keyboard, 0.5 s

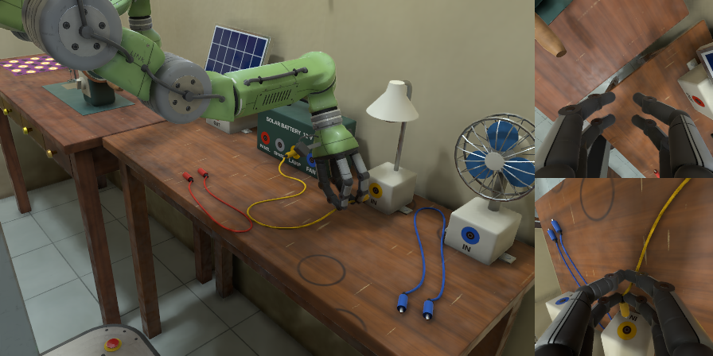R 171 469 791, 29 88 -39, -53 48 70, 0, tips 19 -4 148, 18 7 148, -18 7 147, -18 -11 147. L -327 386 1284, 3 100 5, 100 -3 4, 24, tips 18 20 147, 18 -20 147, -18 -20 147, -18 20 146. Base. Camera 522, 1 47 88, 100 -2 0

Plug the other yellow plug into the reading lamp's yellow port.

R> d7 f2 w9 i3 l4
